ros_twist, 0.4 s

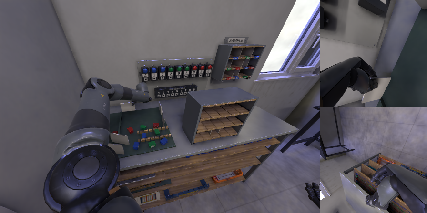R 676 -268 76, 86 49 11, 24 -20 -95, 40, tips 17 19 123, 26 75 125, 6 75 125, -15 75 121. L 506 749 81, -46 33 -82, -65 -76 6, 0, tips 16 -41 124, 24 -56 125, 6 -55 124, -13 -41 59. Base. Head 44 33. Camera 115 62 549, 61 58 -54, 69 -72 0

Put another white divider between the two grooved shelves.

right_twist: {linear: {x: 0.000, y: 0.000, z: 0.000}, angular: {x: 0.00, y: 0.00, z: 0.00}}
right_gripper: {position: 0.039}
right_thumb: {thumb_x: 0.000, thumb_y: 0.000, thumb_z: 0.000}
right_index: {index_x: 0.000, index_y: 0.000, index_z: 0.000}
right_middle: {middle_x: 0.000, middle_y: 0.000, middle_z: 0.000}
right_ring: {ring_x: 0.000, ring_y: 0.000, ring_z: 0.000}
left_twist: {linear: {x: 0.038, y: -0.128, z: 0.149}, angular: {x: -0.12, y: -0.22, z: 0.38}}
left_gripper: {position: 0.000}
left_thumb: {thumb_x: 0.000, thumb_y: 0.000, thumb_z: 0.000}
left_index: {index_x: 0.000, index_y: 0.000, index_z: 0.000}
left_middle: {middle_x: 0.000, middle_y: 0.000, middle_z: 0.000}
left_ring: {ring_x: 0.000, ring_y: -0.002, ring_z: -0.004}
cmd_vel: {linear: {x: 0.000, y: 0.000}, angular: {z: 0.000}}
head: {pan: 0.00, tilt: 0.00}
